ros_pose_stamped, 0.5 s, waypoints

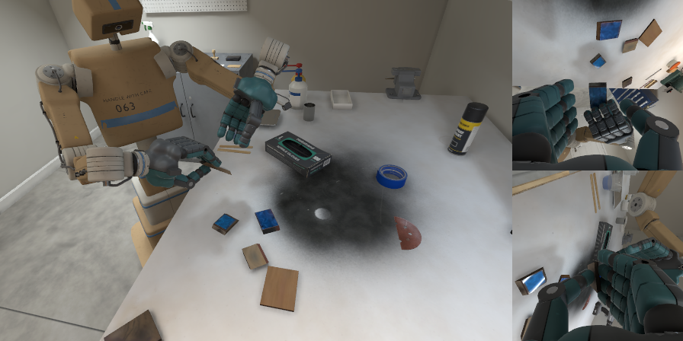R 623 56 193, -16 88 -46, -21 42 88, 5, tips 0 -19 180, 43 11 183, 14 11 183, -14 11 183, -43 11 183. L 621 180 233, 20 -64 -75, 90 -19 40, 85, tips 0 57 181, 43 -54 184, 14 -54 184, -14 -54 184, -43 -54 184. Camera 1265 -153 660, -68 41 -61, 54 84 -5
right_pose: {position: {x: 0.6230, y: 0.0556, z: 0.1926}, orientation: {x: 0.131, y: -0.843, z: -0.522, w: 0.014}}
right_gripper: {position: 0.0050}
right_thumb: {thumb_x: 0.0000, thumb_y: -0.0195, thumb_z: 0.1800}
right_index: {index_x: 0.0427, index_y: 0.0113, index_z: 0.1833}
right_middle: {middle_x: 0.0142, middle_y: 0.0113, middle_z: 0.1833}
right_ring: {ring_x: -0.0142, ring_y: 0.0113, ring_z: 0.1833}
right_little: {little_x: -0.0427, little_y: 0.0113, little_z: 0.1833}
left_pose: {position: {x: 0.6211, y: 0.1803, z: 0.2332}, orientation: {x: 0.762, y: 0.541, z: -0.110, w: 0.339}}
left_gripper: {position: 0.0847}
left_thumb: {thumb_x: 0.0000, thumb_y: 0.0567, thumb_z: 0.1807}
left_index: {index_x: 0.0427, index_y: -0.0538, index_z: 0.1837}
left_middle: {middle_x: 0.0142, middle_y: -0.0538, middle_z: 0.1837}
left_ring: {ring_x: -0.0142, ring_y: -0.0538, ring_z: 0.1837}
left_little: {little_x: -0.0427, little_y: -0.0538, little_z: 0.1837}

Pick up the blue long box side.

right_pose: {position: {x: 0.6225, y: 0.0858, z: 0.2058}, orientation: {x: 0.142, y: -0.870, z: -0.473, w: 0.006}}
right_gripper: {position: 0.0000}
right_thumb: {thumb_x: 0.0000, thumb_y: -0.0105, thumb_z: 0.1765}
right_index: {index_x: 0.0427, index_y: 0.0069, index_z: 0.1813}
right_middle: {middle_x: 0.0142, middle_y: 0.0068, middle_z: 0.1818}
right_ring: {ring_x: -0.0142, ring_y: 0.0068, ring_z: 0.1816}
right_little: {little_x: -0.0427, little_y: 0.0069, little_z: 0.1813}
left_pose: {position: {x: 0.6211, y: 0.1797, z: 0.2334}, orientation: {x: 0.762, y: 0.541, z: -0.110, w: 0.339}}
left_gripper: {position: 0.0859}
left_thumb: {thumb_x: 0.0000, thumb_y: 0.0580, thumb_z: 0.1806}
left_index: {index_x: 0.0427, index_y: -0.0542, index_z: 0.1837}
left_middle: {middle_x: 0.0142, middle_y: -0.0542, middle_z: 0.1837}
left_ring: {ring_x: -0.0142, ring_y: -0.0542, ring_z: 0.1837}
left_little: {little_x: -0.0427, little_y: -0.0542, little_z: 0.1837}
